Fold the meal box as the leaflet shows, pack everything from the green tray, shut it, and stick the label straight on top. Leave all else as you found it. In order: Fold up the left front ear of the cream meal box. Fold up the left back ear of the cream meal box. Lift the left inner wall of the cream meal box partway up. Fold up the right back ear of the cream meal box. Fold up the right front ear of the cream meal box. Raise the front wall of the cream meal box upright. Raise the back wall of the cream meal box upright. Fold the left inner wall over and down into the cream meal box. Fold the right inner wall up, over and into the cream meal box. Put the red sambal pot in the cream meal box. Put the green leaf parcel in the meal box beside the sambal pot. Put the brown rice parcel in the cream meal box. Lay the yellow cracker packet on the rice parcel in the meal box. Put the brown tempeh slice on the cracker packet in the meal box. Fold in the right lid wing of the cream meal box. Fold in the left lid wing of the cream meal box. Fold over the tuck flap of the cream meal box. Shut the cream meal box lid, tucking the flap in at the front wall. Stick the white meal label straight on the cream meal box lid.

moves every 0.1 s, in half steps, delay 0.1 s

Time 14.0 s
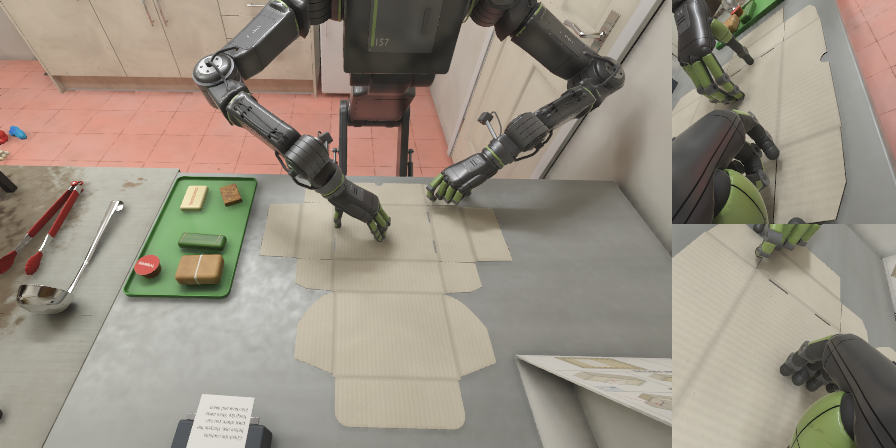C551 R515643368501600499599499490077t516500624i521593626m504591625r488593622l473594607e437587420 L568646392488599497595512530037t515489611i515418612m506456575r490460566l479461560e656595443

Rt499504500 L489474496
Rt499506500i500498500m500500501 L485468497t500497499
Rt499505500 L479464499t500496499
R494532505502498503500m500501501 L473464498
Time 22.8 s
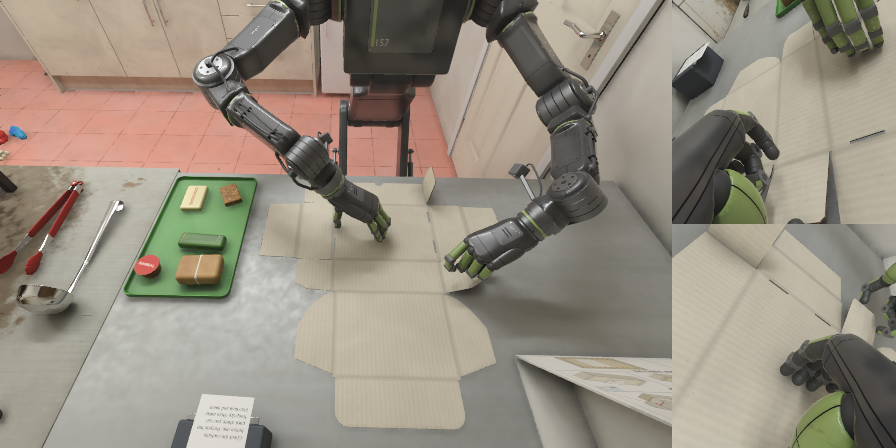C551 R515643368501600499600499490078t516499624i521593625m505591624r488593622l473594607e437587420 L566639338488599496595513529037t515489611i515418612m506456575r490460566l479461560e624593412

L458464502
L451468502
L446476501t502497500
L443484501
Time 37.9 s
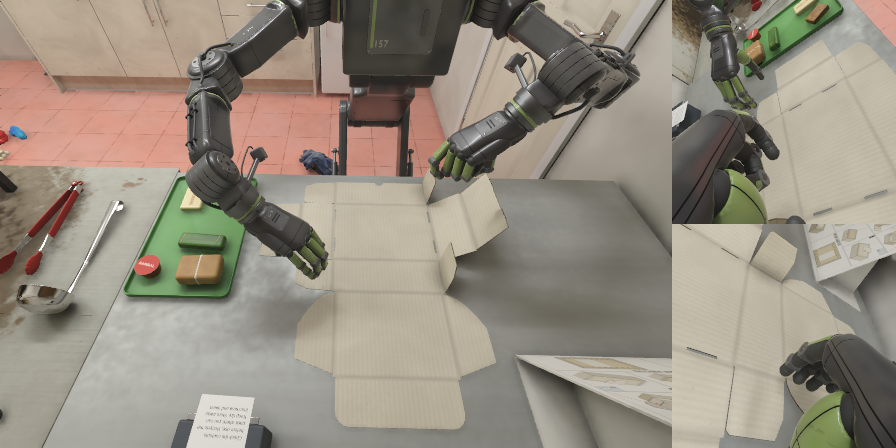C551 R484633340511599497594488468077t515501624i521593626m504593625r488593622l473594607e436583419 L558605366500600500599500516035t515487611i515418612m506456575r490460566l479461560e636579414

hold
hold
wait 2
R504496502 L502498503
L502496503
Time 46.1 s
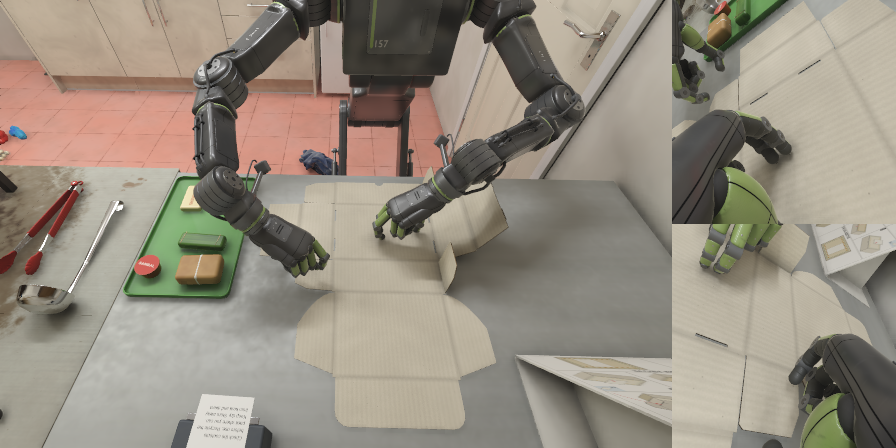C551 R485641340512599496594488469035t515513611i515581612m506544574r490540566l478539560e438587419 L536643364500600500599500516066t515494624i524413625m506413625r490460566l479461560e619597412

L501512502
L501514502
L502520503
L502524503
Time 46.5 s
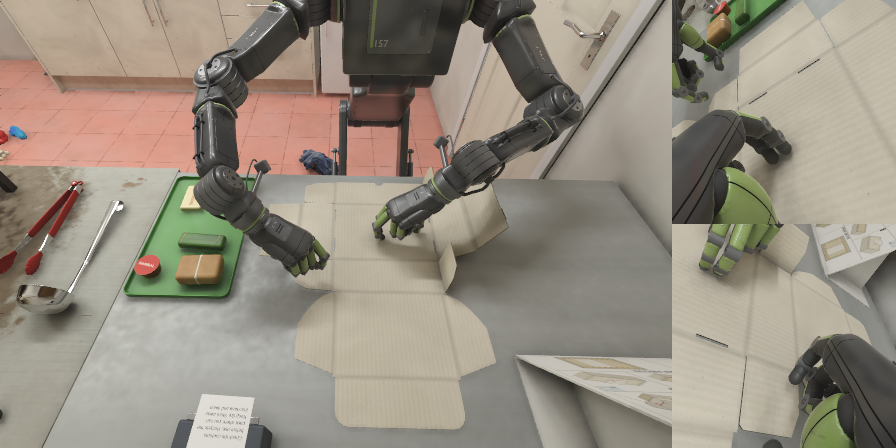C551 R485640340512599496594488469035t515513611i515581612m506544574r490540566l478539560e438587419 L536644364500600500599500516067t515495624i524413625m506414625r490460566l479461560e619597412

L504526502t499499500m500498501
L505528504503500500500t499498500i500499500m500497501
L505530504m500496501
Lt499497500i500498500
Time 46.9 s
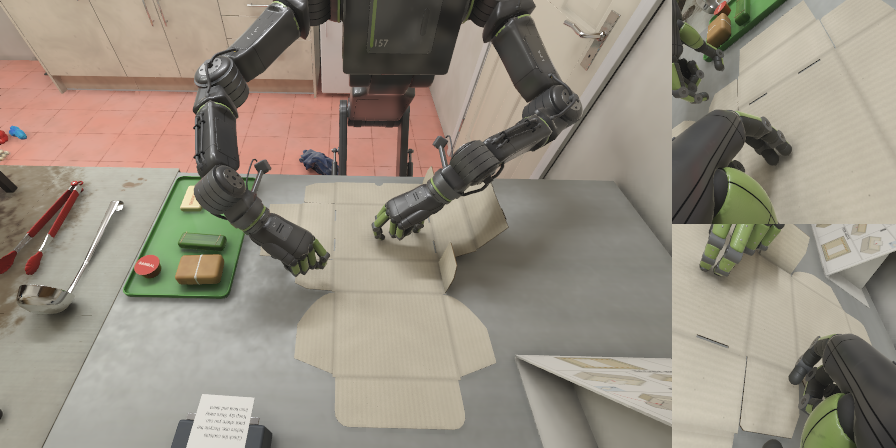C551 R485640340512599496594488469035t515513611i515581612m506544574r490540566l478539560e439587418 L535644364500600500599500516067t515496624i524414625m506415625r490460566l479461560e618597412

R500498500 Lt499496501m500495501
Lm500494501
Lt499495501i500497500
R502502499
R502504499 L505532504m500493502
R503508500 Lt499495501
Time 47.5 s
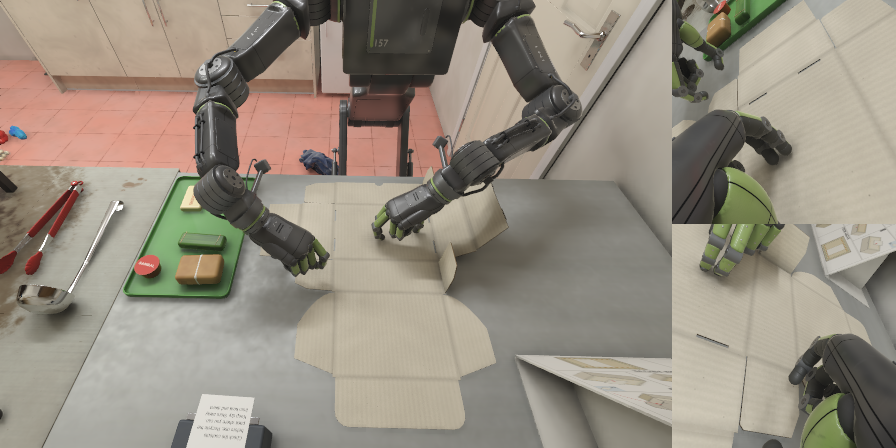C551 R485641340512599496594488469035t515513611i515581612m506544574r490540566l478539560e439587418 L535644364500600500599500516067t515496624i524413625m506414625r490460566l479461560e618597412

R503508500
R504508499 Lt498494500m499492501
R503508498 Li500501500
R504508499 Lt499496500i500503500m500498501l500500499
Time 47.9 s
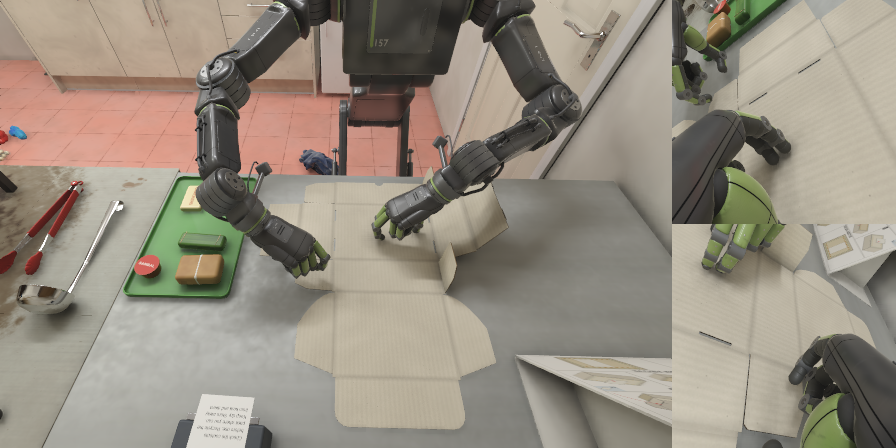C551 R485642340512599496594488469035t515513611i515581612m506544574r490540566l478539560e440588418 L535644364500600500599500516068t515496625i524411625m506414625r490460566l479461560e618597412

R503508500 Lt500491500i500506500m500502500r500499498l500500498
R502508499 Lt500490500m500503500r500500497l501500497
R502508499 Lt500492500i500504500m500501500r500500497
R504508499 Lt500493501i500503501m500500501r500500497l501500497
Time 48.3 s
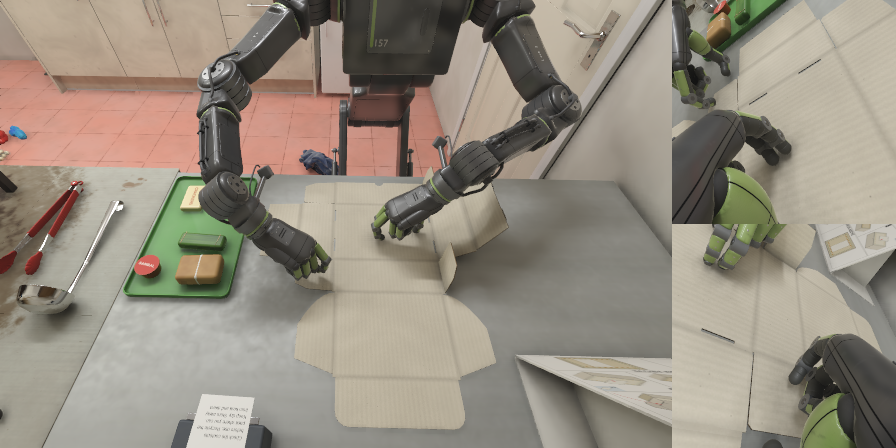C551 R486644340512599496594488469035t515513611i515581612m506544574r490540566l478539560e440589418 L535644364500600500599500516068t516497624i524413625m507416624r490460563l479461558e618597412

R503508500 Lt500494501i500502501m500499501
R503508500 Lm500498501r499499498l500499499
R503508500 Lt499495500i499501500r499499500
R500498500 Lr500499501l500500501
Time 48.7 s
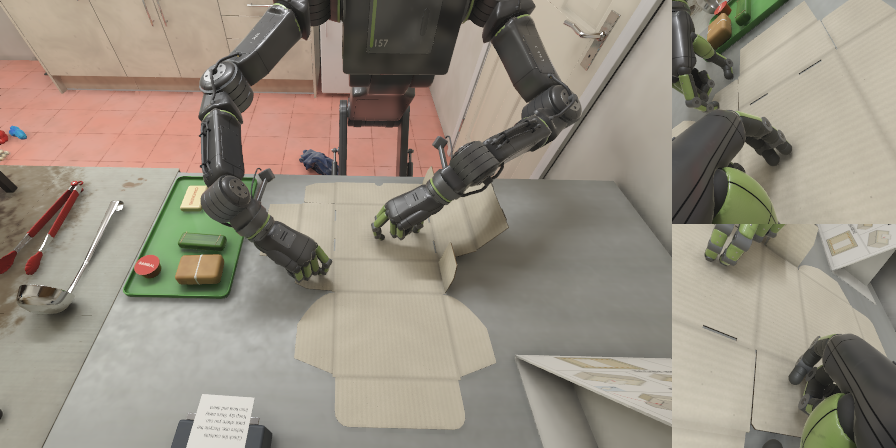C551 R486646340512599496594488469035t515513610i515581612m506544574r490540566l478539560e441589418 L535644364500600500599500516068t516497624i524413626m507416625r490460561l479460555e618597412

Rt500499501
R502500499
hold
Li500501500
hold
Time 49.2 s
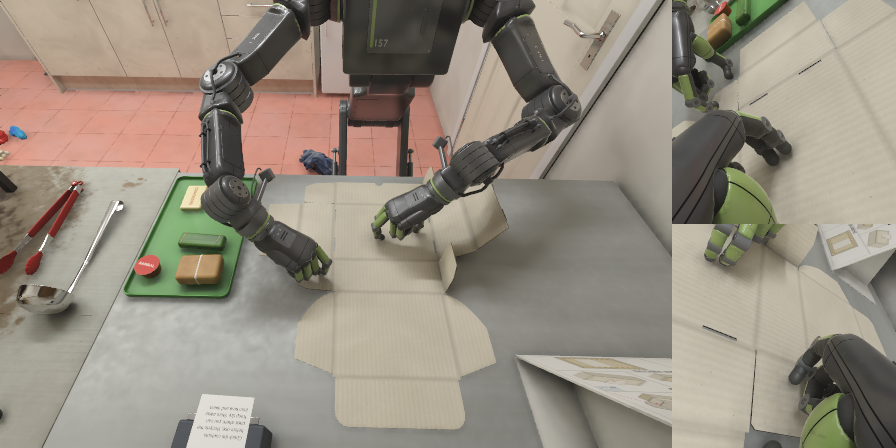C551 R486646340512599496594488469035t515512611i515581612m506544574r490540566l478539560e441589418 L535644364500600500599500516068t516497624i524413625m507415624r490459562l479460556e618597412

hold
R504500499 Lt499496501r500500501
R507500500 Ll500500501
R510500500t501500500 Lr500501502
R510500500 Lt499497500l500500501
R509500498 Lm500497501l500500501
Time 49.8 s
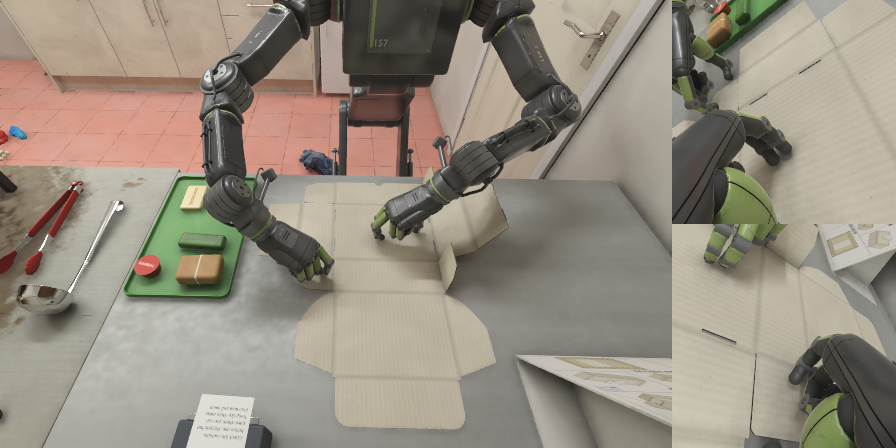C551 R487646340512599496594488469035t515512611i515581612m506544574r490540566l478539560e441589418 L535644364500600500599500516068t516497624i524413625m507416624r491460563l479460557e618597412

R509500498
R509500498
R510500500
R510500500 Lr500500501
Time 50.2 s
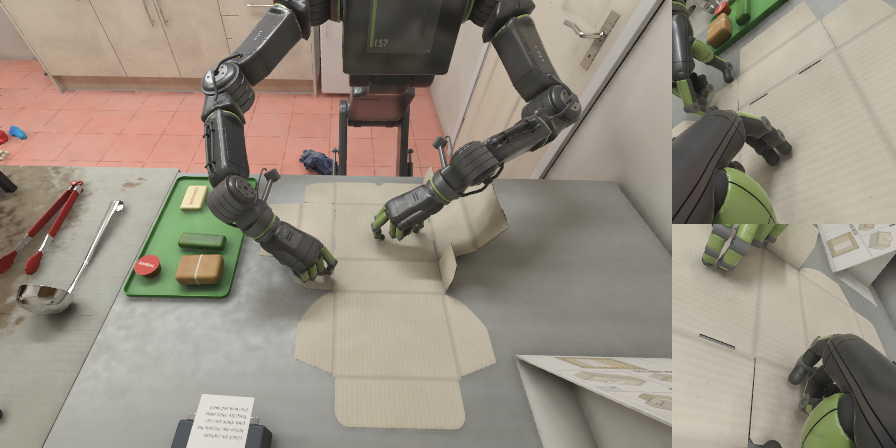C551 R489646340511599496594488469035t515512611i515581612m506544574r490540566l478539560e442589418 L535644364500600500599500516068t516497624i524413625m507416624r490460564l479461558e618597412

R500500500t500501500
hold
hold
hold
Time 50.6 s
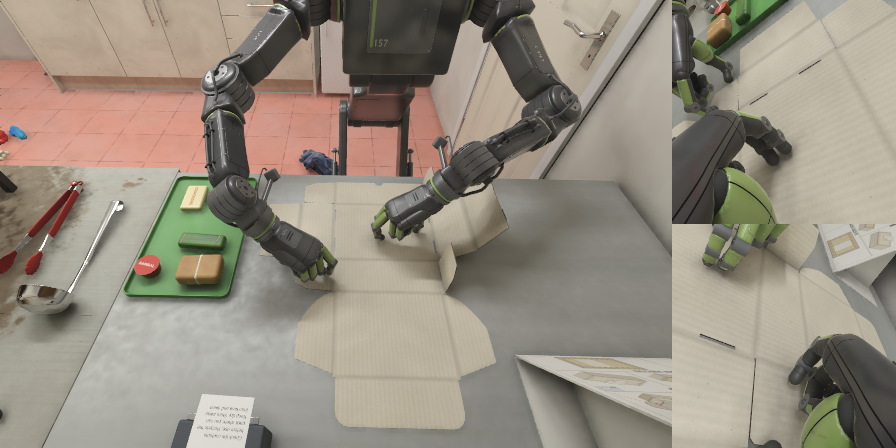C551 R489646340512599496594488469035t515512611i515581612m506544574r490540566l478539560e442590418 L535644364500600500599500516068t516497624i524413625m507416624r491460565l479460558e618597412

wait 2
R504500499
R506500498 Ll500500501
R509494498
R509488498t500501500
R509480498
R512474499t500503500
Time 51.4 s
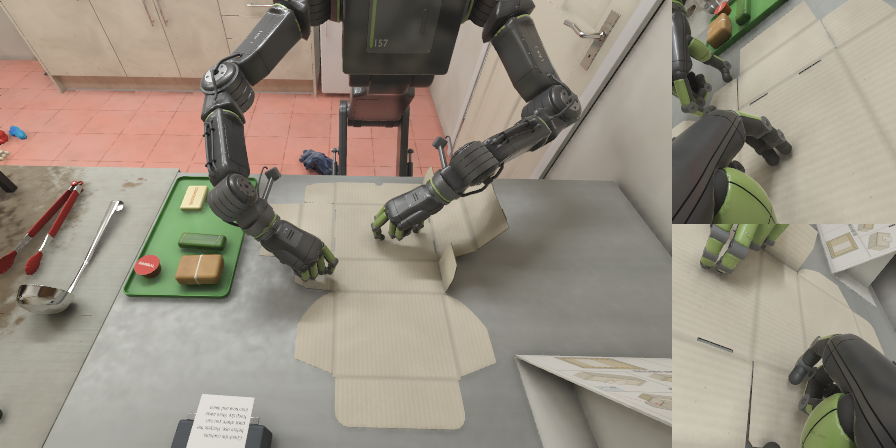C551 R489644340511599496594488469036t515511612i515581612m506544574r490540566l478539560e442589417 L535644364500600500599500516068t516497624i524413625m507416624r490460565l478461559e618597412

R517468499
R522462499t501504499
R527460499
R534462499t501505498
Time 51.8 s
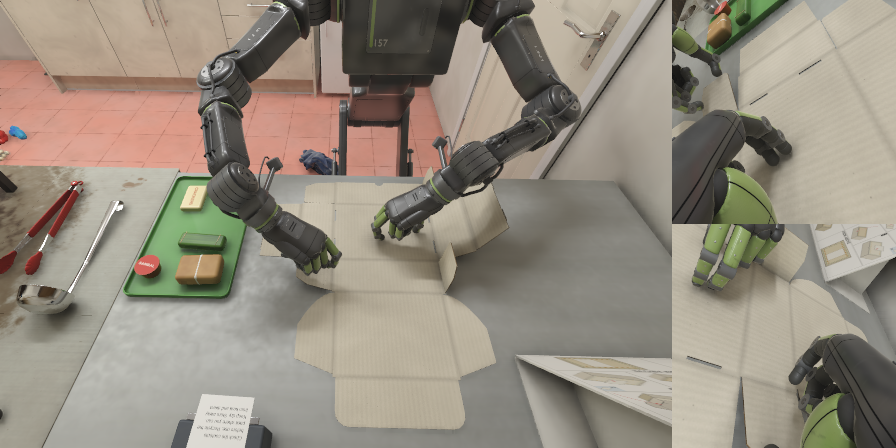C551 R491637340511599496594488469038t514510612i515581612m506544574r490540566l478539560e440586417 L535644364500600500599500516068t516497624i524413625m507416624r490460565l478461559e618597412

R542464498t501506498
R549468498t501506498
R554476499
R559486498
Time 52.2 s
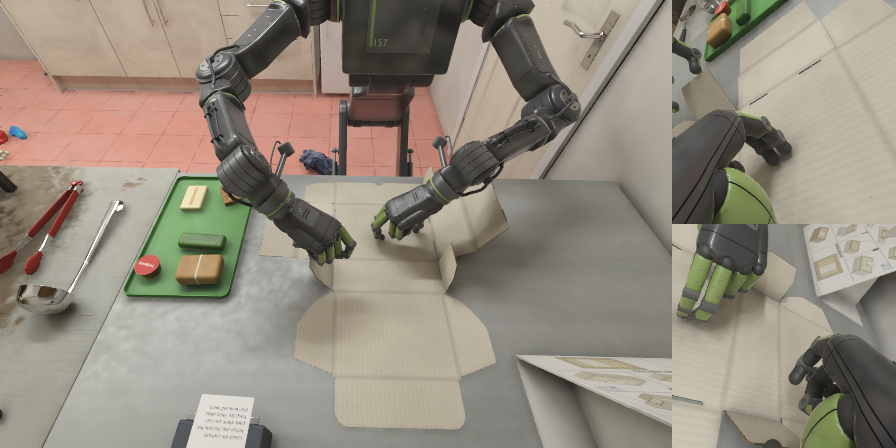C551 R500628340511599496594488469033t516514610i515581612m506544574r490540566l478539560e442583415 L535644364500600500599500516068t515497624i524413625m506415624r490460565l478461559e618597412

R559496498500500497500e519496488
R553504497499500496500
R546518498497500492500t499500502
R542528498496500488500t499499502
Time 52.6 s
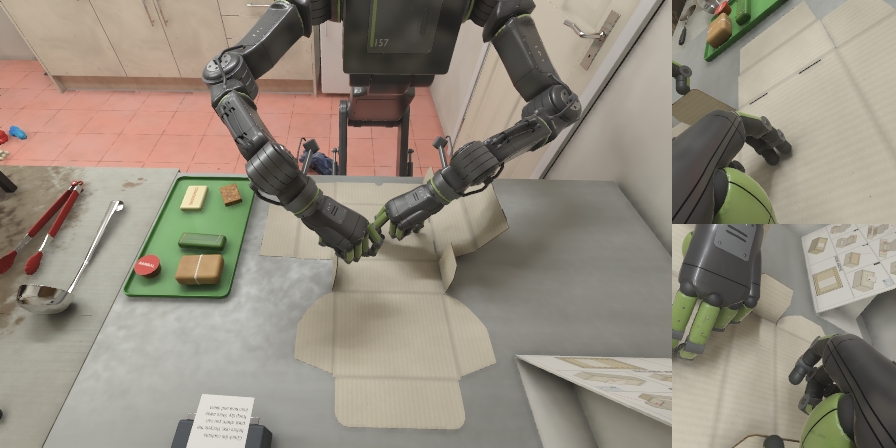C551 R511629340514599496594486469032t516515610i515581612m506544574r490540566l478539560e446584412 L535644364500600500599500516068t516497624i524412625m507415624r490460565l478461559e618597412

R544536499497500490500t499498501
R544544499496500491500t500498501
R543548500496500488500
R533548500495500486500t500498500
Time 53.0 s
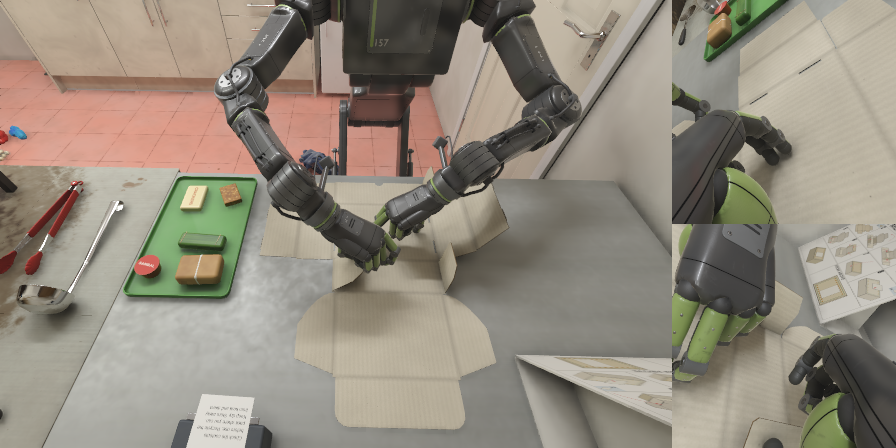C551 R519637339521598493593478470034t515514611i515581612m506544574r490540566l478539560e450589412 L535644364500600500599500516068t516497624i524412625m507415624r490460565l478461559e618597412

R520530500496500491500t500499500
Rt500499500
hold
hold
hold
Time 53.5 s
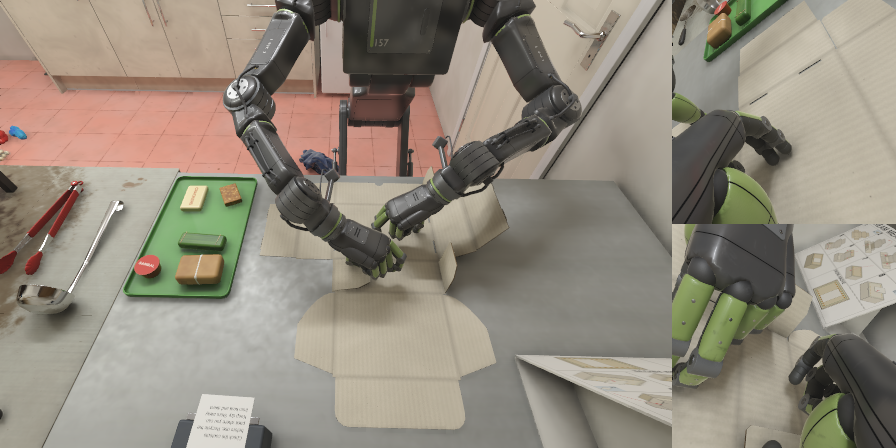C551 R523642339526596491591473470035t515512611i515581612m506544574r490540566l478539560e453594413 L535644364500600500599500516068t516497624i524412625m507415624r490460565l478461559e618597412

hold
R500502500
hold
R500502497
hold
Rt500499500
R498498501
R486480501502500506500
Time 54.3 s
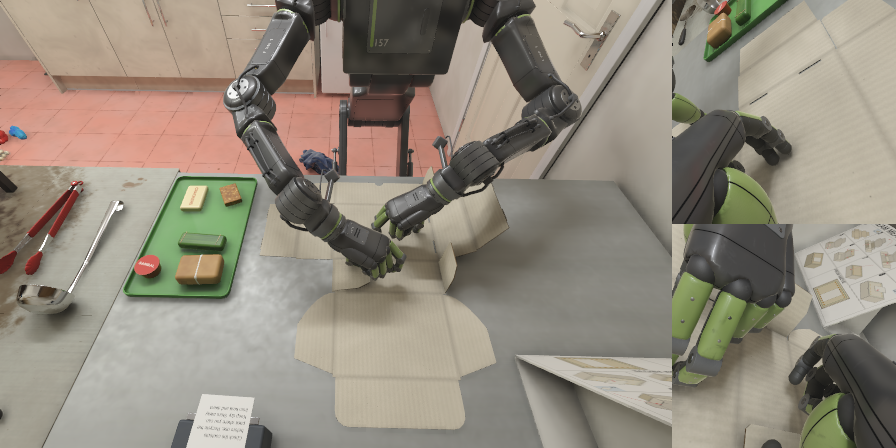C551 R523642339526596491591473470035t515512611i515581612m506544574r490540566l478539560e453594413 L535644364500600500599500516068t516497624i524412625m507415624r490460565l478461559e618597412

R472460499504500512500
R459454499504500509500e473462498
R450462500e468470504
R446464506501500502500
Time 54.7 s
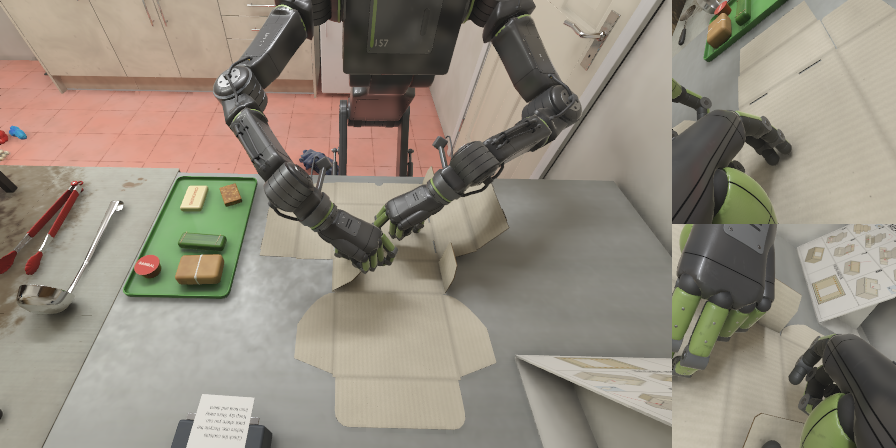C551 R514634339520598494593479469036t515512611i515581612m506544574r490540566l478539560e447588413 L535644364500600500599500516068t516497624i524412625m507415624r490460565l478461559e618597412

R449462512501500502500t500501500
R457456526502500503500
R461454545502498506500
R455474562502496506500
